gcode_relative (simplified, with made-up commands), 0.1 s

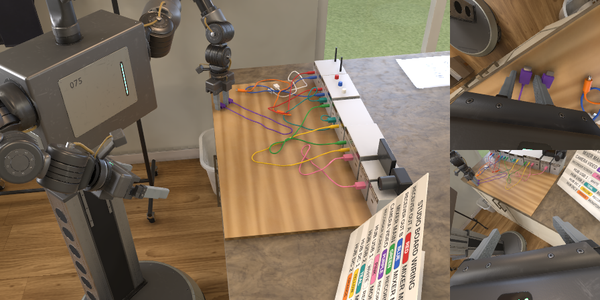R 432 -143 358, 4 75 -66, 100 -6 0, 110. L 35 566 25, 0 0 -100, 5 100 0, 36. Base. Camera 1078 -602 1028, -52 59 -62, 77 63 -6

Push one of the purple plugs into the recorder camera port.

T2 G91 G1 X-0.1 Y0.1 Z-0.5 A0.0 B0.0 C-0.2 S29.6
